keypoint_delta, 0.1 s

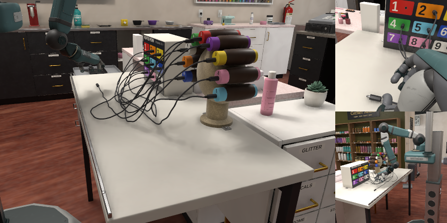R -333 292 1229, -13 82 56, 97 -2 25, 13, tips 17 27 107, 17 67 108, 7 44 74. Camera 370, 1 36 93, 100 -2 0

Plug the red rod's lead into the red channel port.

R495534500496503495504502500t500500500i500500500m500500500
